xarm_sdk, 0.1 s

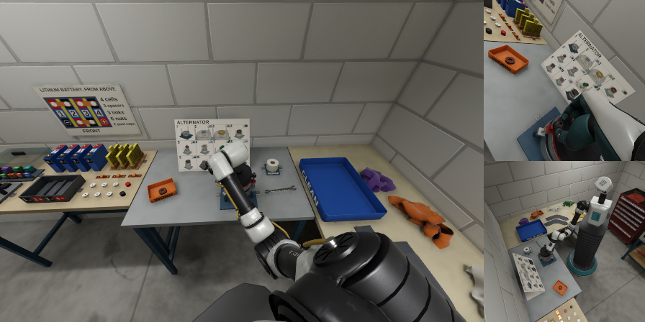R 521 -304 186, 0 0 -100, 98 -20 0, 9, tips 15 30 124, 15 64 125, 7 44 71, -10 40 62, -22 39 56. Base. Head -37 41. Camera 59 -55 733, 60 -45 -66, -60 -80 0
arm.set_servo_cartesian([521.5, -303.8, 185.6, -180.0, -0.1, 78.3])
arm.set_gripper_position(80)
arm.move_thumb(14.9, 29.7, 124.2)
arm.move_index(15.4, 63.8, 125.3)
arm.move_middle(6.7, 43.6, 71.3)
arm.move_ring(-9.6, 40.4, 61.5)
arm.move_little(-21.7, 39.1, 55.6)
base.move(0.0, 0.0, 0.0)
head.move(-37.0, 41.4)

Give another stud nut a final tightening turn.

arm.set_servo_cartesian([519.0, -310.3, 209.0, -179.9, -0.1, 80.6])
arm.set_gripper_position(82)
arm.move_thumb(14.4, 29.6, 124.3)
arm.move_index(14.9, 64.1, 125.0)
arm.move_middle(6.2, 43.7, 73.2)
arm.move_ring(-9.7, 40.4, 63.2)
arm.move_little(-21.4, 40.1, 58.2)
base.move(0.0, -0.1, 0.0)
